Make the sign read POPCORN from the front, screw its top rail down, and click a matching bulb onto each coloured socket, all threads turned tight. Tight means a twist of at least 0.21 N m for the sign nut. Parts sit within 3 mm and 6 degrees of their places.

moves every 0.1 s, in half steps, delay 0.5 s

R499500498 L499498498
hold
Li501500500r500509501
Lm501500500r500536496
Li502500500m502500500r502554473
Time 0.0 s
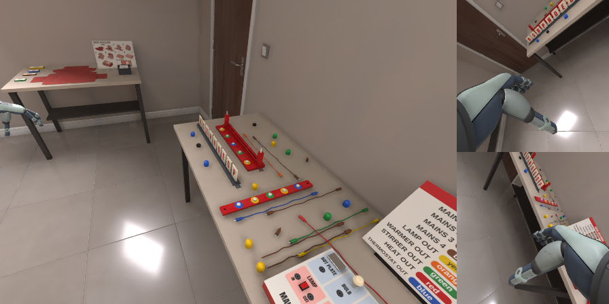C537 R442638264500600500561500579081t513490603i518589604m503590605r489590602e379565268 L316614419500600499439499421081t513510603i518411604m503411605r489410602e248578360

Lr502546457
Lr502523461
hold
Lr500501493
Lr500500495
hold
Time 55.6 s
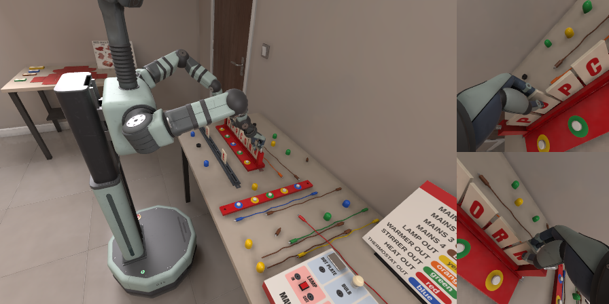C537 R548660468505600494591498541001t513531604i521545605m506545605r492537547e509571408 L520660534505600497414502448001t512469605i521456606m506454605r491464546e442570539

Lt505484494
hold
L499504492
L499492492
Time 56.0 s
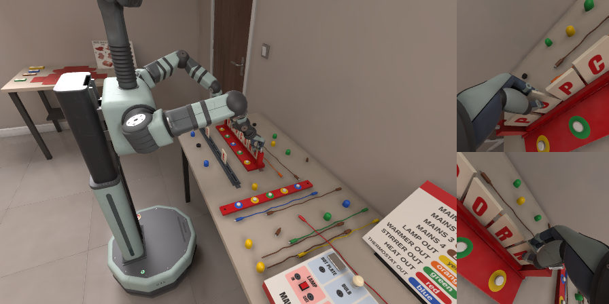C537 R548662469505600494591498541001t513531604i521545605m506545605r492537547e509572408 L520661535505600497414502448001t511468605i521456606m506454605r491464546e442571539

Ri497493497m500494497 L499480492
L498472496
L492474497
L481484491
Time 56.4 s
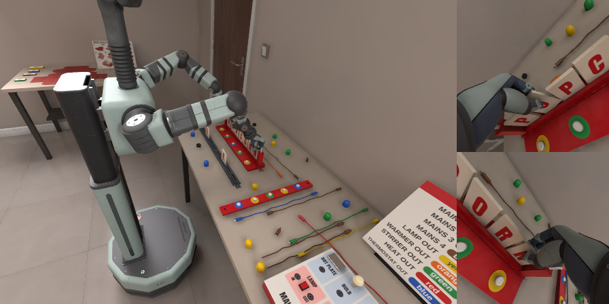C537 R548662469505600494591498541001t513531604i521545605m505545605r492537547e509572408 L520661535505600497414502448001t511468605i521456606m506454605r491464546e442571539

L481492491
L489496494
L497498497
hold
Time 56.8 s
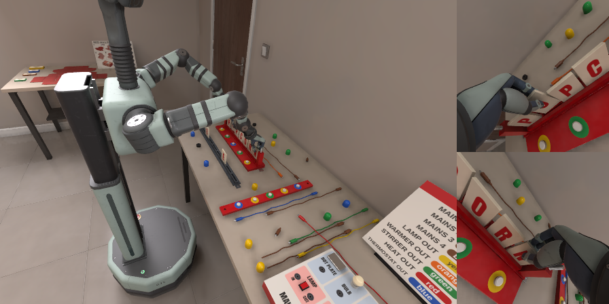C537 R548662469505600494591498541001t513531604i519545605m505545605r492537547e509572408 L520657534504600496414502449001t512468605i521456606m506454605r491464546e441568539

hold
hold
L504500498510506509500
L511500500519510514500
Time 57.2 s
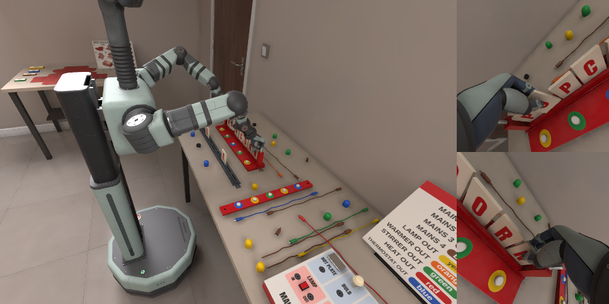C537 R548662469505600494591498541001t513531604i519545605m505545605r492537547e509572408 L517656533504600496414502449001t512468605i521456606m506454605r491464546e439567540

L513500501515508511500
L510504502
L503512501
L500518500
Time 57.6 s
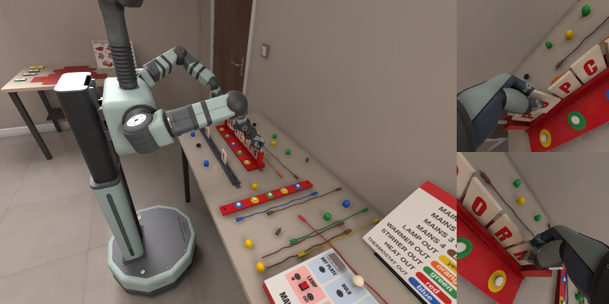C537 R548662469505600494591498541001t513531604i519545605m505545605r492537547e509572408 L517656533503600497414502449001t512468605i521456606m506454605r491464546e441566538

L499518498
L499518498
L499514498
Rt501513495 L499508498
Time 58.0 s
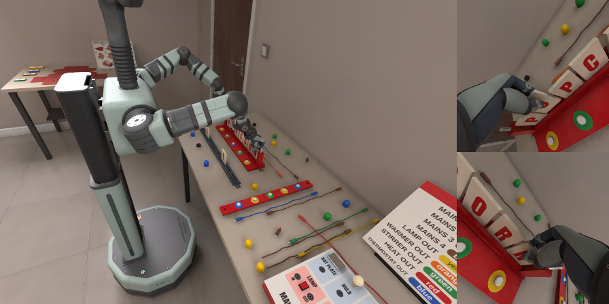C537 R548662469505600494591498541001t513531604i519545605m505545605r492537547e509572408 L519657534497600506412500453001t512468605i521456606m506454605r491464546e445566535

hold
L497500499
hold
hold
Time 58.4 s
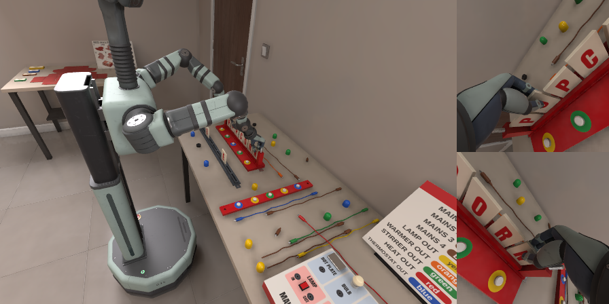C537 R548662469505600494591498541001t513531604i519545605m505545605r492537547e509572408 L519661534497600506412500453001t513468605i521456606m506454605r491464546e446569535

R499498498t501510497i499494498m500495498 L499496498t503488496i498507497m499505498
Rt500503499i500498499m500498499 Lt501496499i499502499m500502499
Rt500499500i500501500m500501500 Lt500501500i500499500m500499500
hold
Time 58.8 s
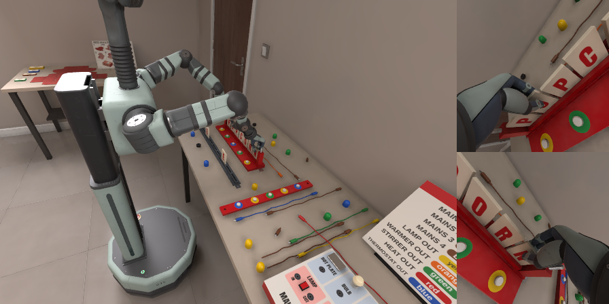C537 R548662469505600494591498541001t513531604i519545605m505545605r492537547e509572408 L519662534497600506412500453001t513468605i521456606m506454605r491464546e446569535

Rt500499500i500501500m500501500 Lt500501500i500499500m500499500
Ri500501500m500501500 Lm500499500
Rt500497500i500503500m500503500 Lt500503500i500497500m500497500
R498494496t500493500i500508500m500508500r500499502 L497494499t500506499i499492500m500494500r500501503
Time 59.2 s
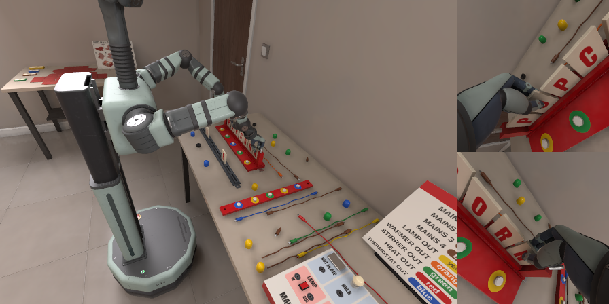C537 R548662469505600494591498541002t513530604i520545605m505545605r492537547e509572408 L519662534497600506412500453002t512469605i521455606m505454605r491464546e446569535

R498476496t500490500i500511500m500511500r500498505 L497482499t500508499i500487500m500490500r500501504
R497456499t500489500i500512500m500513500r500497505 L497468499t500509499i499488499m500488500r500501504
R492450497500504500500t500488500i500512500m500512500r500498506 L498450496498502501500t500510500i499489499m500488500r500501505
R486452493502508499500t500488500i500512500m500512500 L498442496498506501500t500511500i499490499m500488500r500501505e481478506
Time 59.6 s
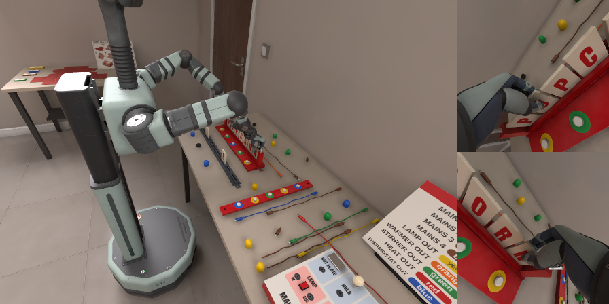C537 R548662469505600494591498541006t512529604i520547606m505547606r492537547e509572408 L519662534497600506412500453006t512471605i521454606m506452605r491464546e446569535

R477456486504516500500t500488500i500512500m500512500r500500503 L508452494497512499500t501512500i500489500m500488500e485486506
R466462480507524501500t500488500i500512500m500512500 L518472492496516500500t501512500i500489500m500488500
R457476475509530501500t500489500i500511500m500511500e497488493 L531488487494522500500t500512500i500489500m500488500r500500501
R452490468510532502500t500493500r500500501 L541500483493524499500t500509500i500491500
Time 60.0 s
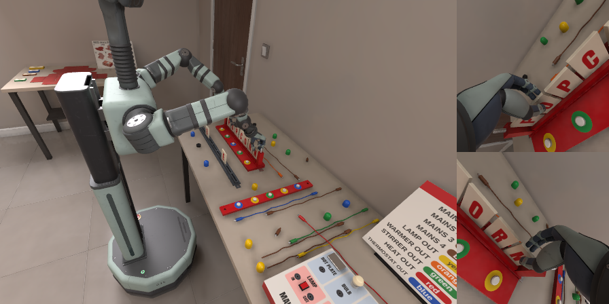C537 R548656469505600494591498541027t512519605i520559606m505559606r492534551e508567407 L519657534497600506412500453025t512479604i520442606m506441605r491465550e444565535

R451506466510534502500t500497500 L542506482493526499500m500496500
R453512465509534501500e492494516 L540506481491526499500
R450514464511534500500e482480525 L542502480491524499500
R450510464511532500500e477470527 L542498482493522499500
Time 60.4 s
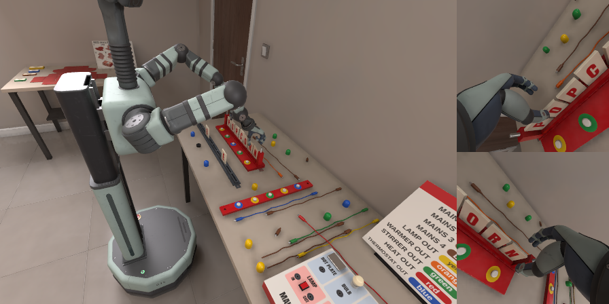C537 R542647466504600498596497528056t512505605i520573606m505573606r492534555e507562405 L522649533498600503407499462052t513492605i520429605m506427605r491466555e442563536

R451504466510528502500e473470529 L539496484496520500500
R457498470505522502500e476474521 L531496485496514500500
R475498482503512501500e486486512 L517496489497508499500
hold
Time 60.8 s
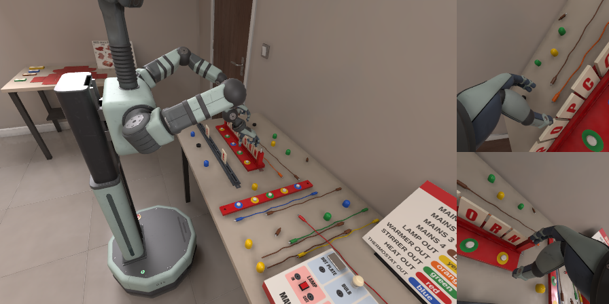C537 R532648459504600504600496503066t512500605i520578606m505578606r492534556e505559408 L532650529498600497402497481066t513499604i520422606m506421605r491466555e447568534

hold
hold
hold
hold
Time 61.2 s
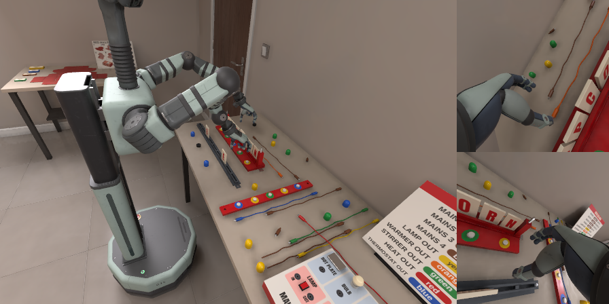C537 R523649452504599509599497484066t512500605i520578606m505578606r492534556e500554412 L540650526498600494400497494066t513500604i520422606m506421605r491466555e451571530

L497498499
hold
L498498501
hold
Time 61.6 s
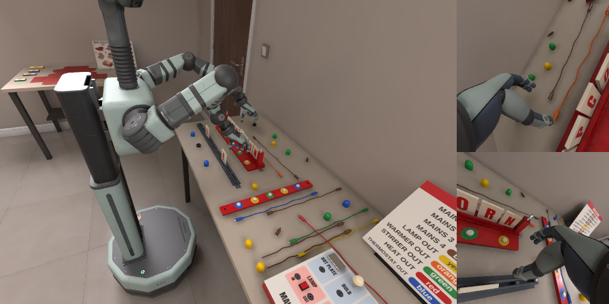C537 R523649452504599509599497483066t512500605i520578606m505578606r492534556e500553412 L540650526498600494400498495066t513500604i520422606m506421605r491466555e451571530

hold
hold
hold
B500500499
B502502492
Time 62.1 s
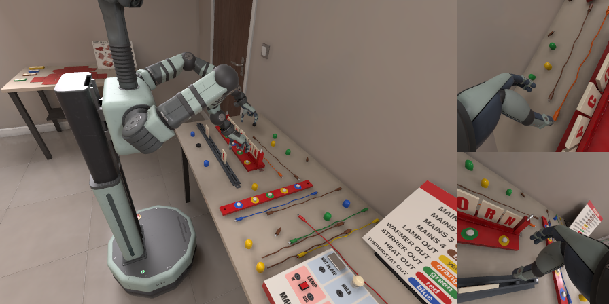C537 R523649452504599509599497483066t512500605i520578606m505578606r492534556e500554412 L540650526498600494400498495066t513500604i520422606m506421605r491466555e451571530

B506505481
R499500498 B510508469
B513510459
B517512449
B520514441
B521516434
B523517428
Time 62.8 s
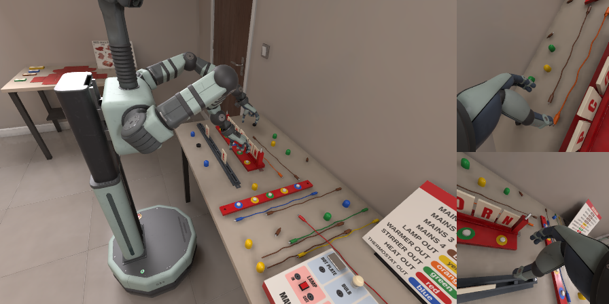C537 R524649449505599509598497480066t512500605i520578606m505578606r492534556e500554410 L544649523498600494400498498066t513500604i520422606m506421605r491466555e458571530

B525517424
L497498497 B526518422
B525518422
B524518423
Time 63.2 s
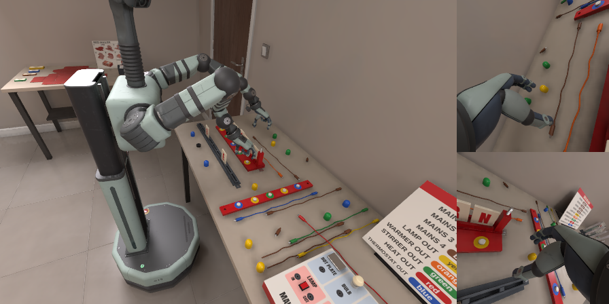C537 R531649438506599508593497464066t512500605i520578606m505578606r492534556e501554402 L563650507497600494401498515066t513500604i520422606m506421605r491466555e481571528

B523517427
B522516433
B520514440
B517512448
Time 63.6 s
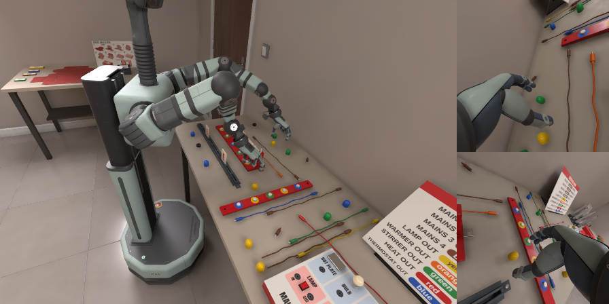C537 R538649420508599507583497444066t512500605i520578606m505578606r492534556e500554391 L585650479495600495407497537066t513500604i520422606m506421605r491466555e509571518

B513510457
B510508468
B506505480
B503502491
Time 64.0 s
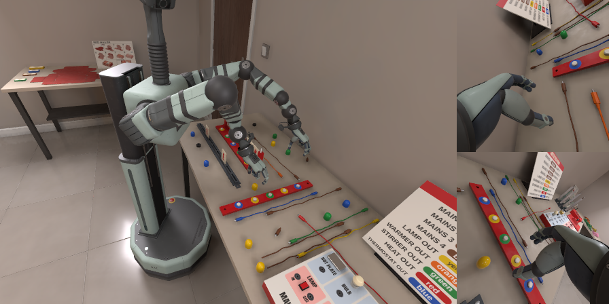C537 R540649402509599505569497428066t512500605i520578606m505578606r492534556e497553382 L598650450494600496417498556066t513500604i520422606m506421605r491466555e532570505

hold
hold
hold
hold
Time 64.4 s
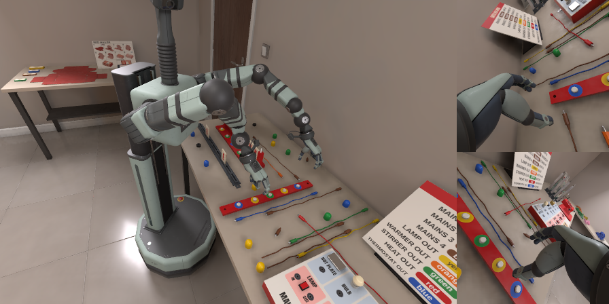C537 R539649391510599504560497420066t512500605i520578606m505578606r492534556e495553378 L603650432494600497424497565066t513500604i520422606m506421605r491466555e542570497

R492496501500502500500 L491488493498504501500
R483498501502504499500e498490510 L483480485498510501500
R474510500501508497500e502492521 L470496476497518503500
R468528502503512497500e512508523 L459522465495524504500
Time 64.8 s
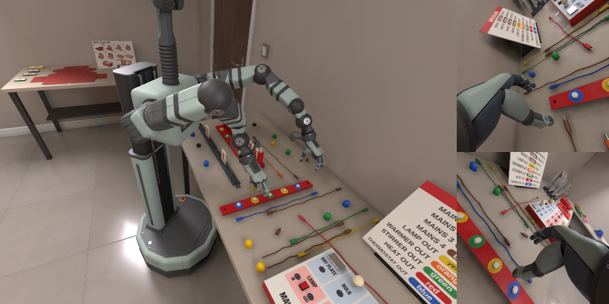C537 R539649390510599504559497419066t512500605i520578606m505578606r492534556e495553378 L603650431494600497425498566066t513500604i520422606m506421605r491466555e543570496

R467546503503516497500e522524526 L459542463493530505500
R468558502505518496500e526530537 L463552463492532508500
R474560500505516496500e525536535 L467560468492532508500
R481552501504514498500e524542520 L469564474493530505500
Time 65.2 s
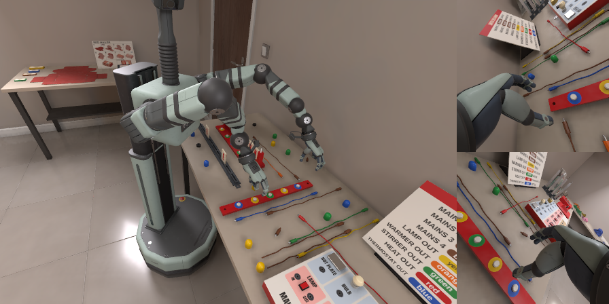C537 R537649391510599504557497418066t512500605i520578606m505578606r492534556e495552380 L601648429493600496428498570066t513500604i520422606m506421605r491466555e542570496

R487542501502510499500 L477560481495524504500
R491534499502506499500 L486548488496516502500
R496518500 L492528497498508501500
R498504501 L496508500
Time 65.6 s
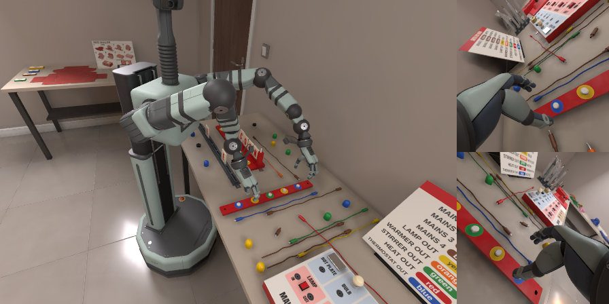C537 R531660391513599505547498412066t512500605i520578606m505578606r492534556e499558387 L592657421487599493446499584066t513500604i520422606m506421605r491466555e544578493

hold
hold
R496506500t500501500m500499500 L496504500t500498500i500501500m500502500
R494514500499502498500t500504500i500496500m500495500 L494514496t500495500i500504500m500505500
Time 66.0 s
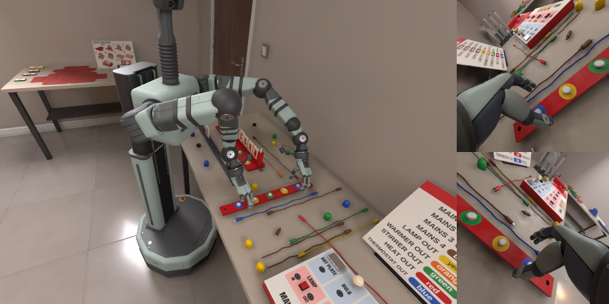C537 R529668391515599506541499409066t512500605i520578606m505578606r492534556e503564389 L589669418484598492460500591066t513500604i520422606m506421605r491466555e545586490

R494524502 L492524497t500495500
R496528502t500504500m500495500 L493528499t500495500i500504500m500505500
R496526502t500504500i500496500m500495500 L496524500t500495500i500504500m500505500
R496520500t500504500m500495500 L497518499t500495500i500504500m500505500
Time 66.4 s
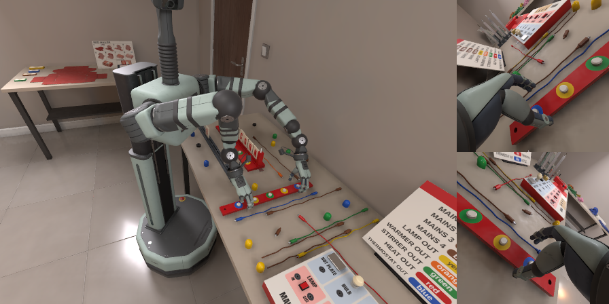C537 R529668391515599506541499409066t512500605i520578606m505578606r492534556e503565389 L588670418483598492460500592066t513500604i520422606m506421605r491466555e545587489

R497510499t500504500i500496500m500495500 L497510499t500495500i500504500m500505500
Rt500504500i500496500m500495500 Lt500496500i500505500m500505500
Rt500504500i500496500m500495500 Lt500501500i500505500m500505500
Rt500504500i500496500m500494500 Li500505500m500505500
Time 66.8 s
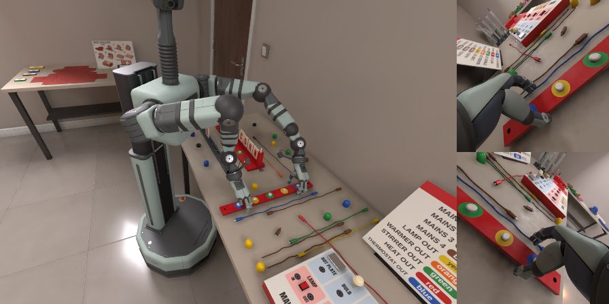C537 R528674392515599505541499409058t512504605i520575606m505573606r492534556e505570391 L587675417483598492460500592056t513495604i520426605m506426605r491466555e544590488

Rt500504500i500496500m500494500 Li500505500m500505500
Rt500504500i500495500m500494500 Li500505500m500505500
Rt500504500i500495500m500500499 Li500505500m500505500
Rt500499500i500494500 Li500506500m500505500
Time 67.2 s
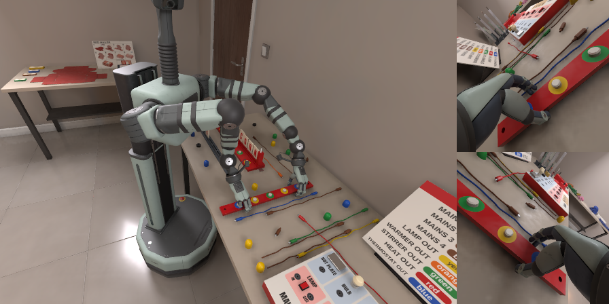C537 R528676392515599505541499409048t512508605i520570606m505567606r492534556e505571391 L587677417483598492460500592046t513490604i520431605m506432605r491466555e544592488

Ri500494500 Li500506500m500505500
Rt500502500i500499500m500499500 Li500506500m500499500
R497494499t501511498i500497499m500495499r500500499 L496494502i500506500m500498500
R498474496500496500500t502520496i500494498m500491498r500500497 L496474506500498500500t500495500i500502499m500502499
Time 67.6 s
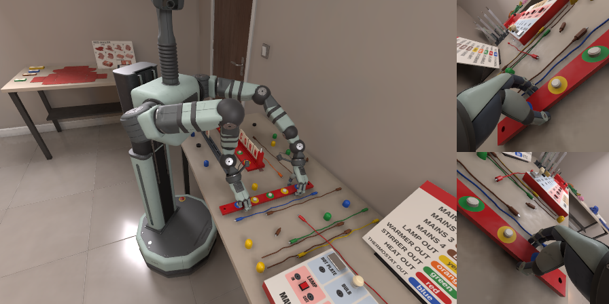C537 R528676392515599505541499409039t512512605i519565606m505562606r492534556e505571391 L587677417483598492460500592042t513492604i520437606m506438605r491466555e544592488

R501450491500492500500t502524495i499490497m500490497 L493450509500492500500t501486499i499505498m499507498r500500499
R505432485500484500500t502521495i499489497 L489430515497484499500t501477497i499508497m499511497r500500497
R507424480500478500500t502521495i499488497m499488496r500500498 L483420522500478500500t502476497i498511497m499510497
R505426481500476500500m499488497r500500498 L476424530500478500500t502476496i498513497m500511497
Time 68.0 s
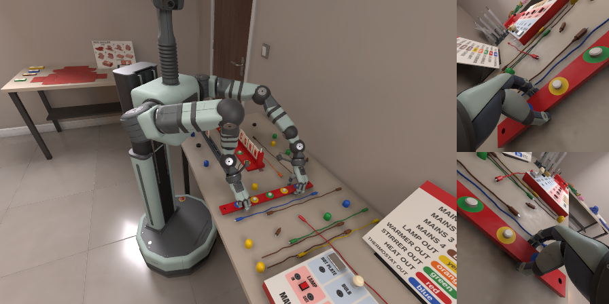C537 R528676392515599505541499409039t512511605i520561606m505563605r492534556e505571391 L587677417483598492460500592039t513493604i520443606m506441605r491466555e544591488

R500434485500476500500r500500498 L468432533500478500500m500512496r500500498e491450556
R501430487500474500500 L466432534500474500500i499513496r500500498
R505422485500472500500t502522495m500489497r500500498e433448433 L466424534500472500500r500500498
R505422485500474500500 L467422529501476502500
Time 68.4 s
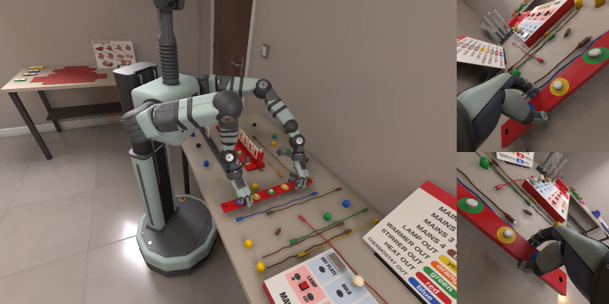C537 R529665389514599507548499413035t513514604i520562605m506562605r492534553e499558384 L586666420484598490452501588035t512491604i520443605m505443605r491466553e544580496

R504432488500480500500 L472430522501480502500r500499498
R502458495500488500500r500501498 L483458511
R500486500 L493486505
L500498500500500500500r500499498
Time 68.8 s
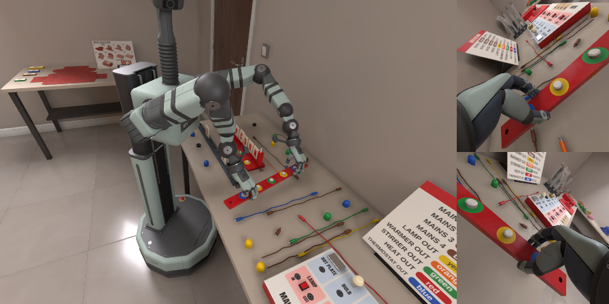C537 R530650386512599510564499423035t512514604i520561605m505561605r492534551e487545373 L581651427486598488436501577035t512491605i520444606m505444605r491466551e541567508

hold
R498498501r500501499
hold
hold
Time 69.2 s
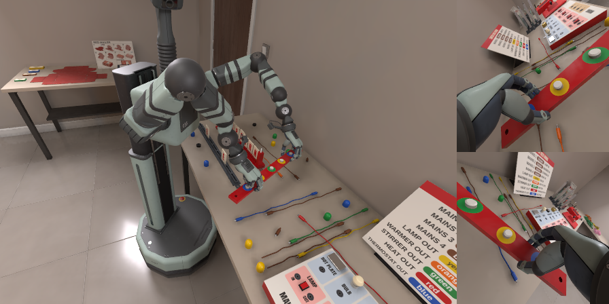C537 R531639384511599511573500432035t512514604i520561605m506561605r492534548e478540367 L576640431487598486428500569035t513491605i520444605m505444605r491465549e538561513

B500500503
B498501510
B497501522
B495501533
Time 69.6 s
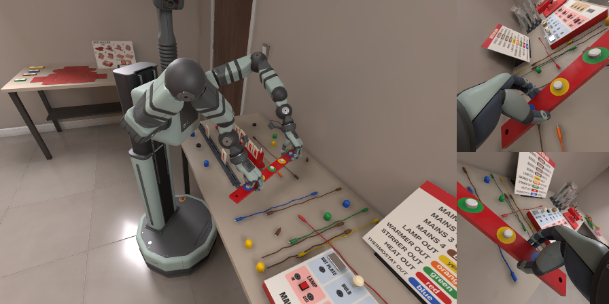C537 R531639384511599511573500432035t512514604i520561605m506561605r492535547e478540367 L576640430487598486428500569035t513491605i520444605m505444605r491464547e538561513

B493502544
B492503554
B491503562
B490503568
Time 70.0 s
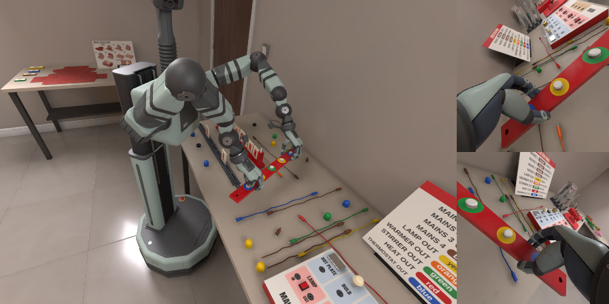C537 R532639386511599512574500433035t512514604i520561605m506561605r492536547e480540368 L577640433487598486426500568035t513491605i520444605m505444605r491464547e536561516

B489503573
B488503577
B488504578
B489504577
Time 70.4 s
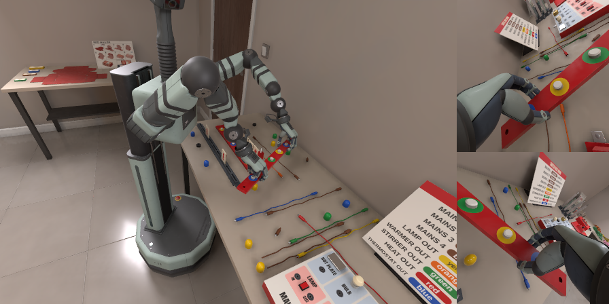C537 R538639402509599513583500445035t512514604i520561605m505561605r492536547e490540378 L576640456490598485417500556035t513491605i520444605m505444605r491464547e522561533

B489503576
B489503572
B490503567
B491503560
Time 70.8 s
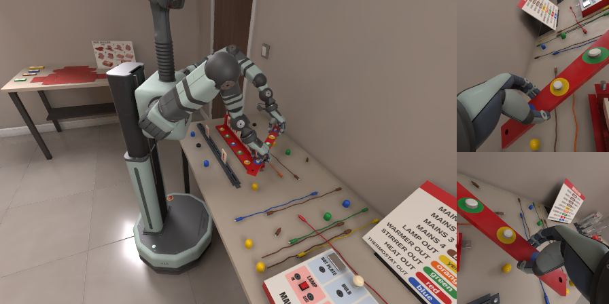C537 R543639429506599514593500464035t512514604i520561605m505561605r492536547e502540396 L568640489493598483407500537035t513491605i520444605m505444605r491464547e498561554

B492502552
B494502542
L498498496 B495502532
B497501520
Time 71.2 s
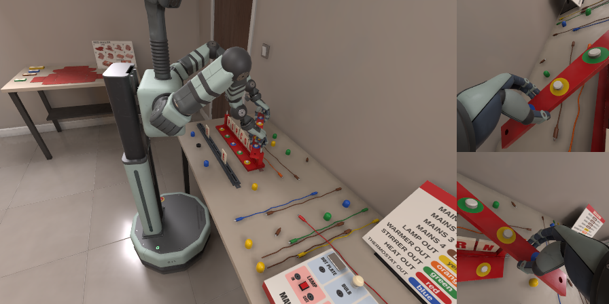C537 R542639457502599515599500486035t512514604i520561605m505561605r492536547e509540414 L553640521497598481401500515035t513491605i520444605m505444605r491464547e471561567

hold
hold
hold
Rt503522495i498489498m499489496r500501500
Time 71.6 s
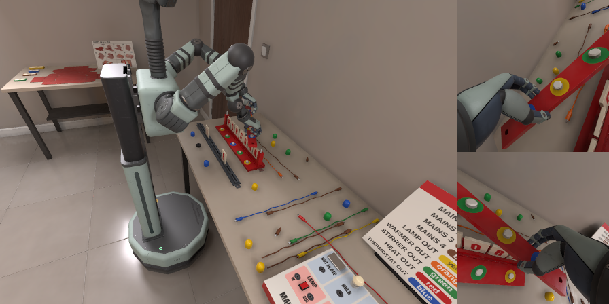C537 R538639475500599516600500501035t512514604i520561605m505561605r492536547e512540426 L539640540500598481400500500035t513491605i520444605m505444605r491464547e453561573

hold
hold
R498502496500492500500 L481502497500492500500
R502508495500484500500 L465508495500484500500
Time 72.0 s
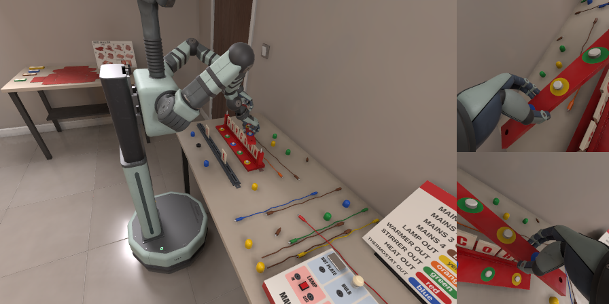C537 R537639477500599516600500503035t512514604i520561605m505561605r492536547e512540427 L537640542501598481400500498035t513491605i520444605m505444605r491464547e451561573

R504510494500478500500 L450510490500478500500
R505506496500474500500 L443506489500474500500
R506498500500474500500 L448498489500474500500
R509494501500478500500 L457494490500476500500
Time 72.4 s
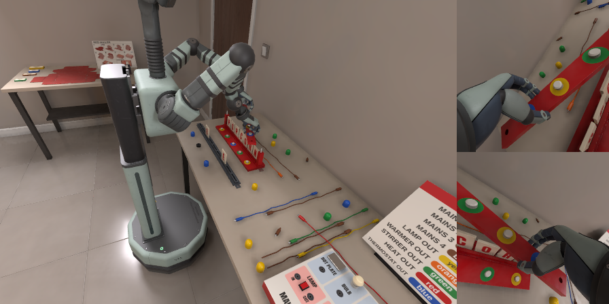C537 R537639477500599516600500504035t512514604i519561605m505561605r492536547e513540426 L536640542501598481400500497035t513491605i520444605m505444605r491464547e451561573

R515502505500478500500 L468502490500478500500
R520516507500478500500 L475516491500480500500
R519524505500482500500 L480524493500482500500
R514522503500488500500 L486524493500488500500
